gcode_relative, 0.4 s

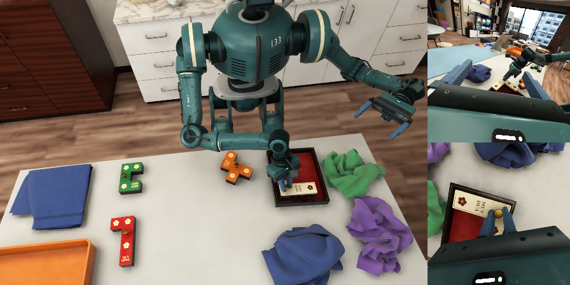R 473 66 859, 34 17 -93, 43 -90 -1, 18. L 398 332 1079, 56 -83 -7, -83 -56 -2, 110. Base. Camera 905 -179 1785, -58 0 -81, 9 99 -6

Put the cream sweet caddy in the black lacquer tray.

T1 G91 G1 X-0.2 Y0.0 Z-3.0 A-0.1 B-0.1 C-0.6 S8.8
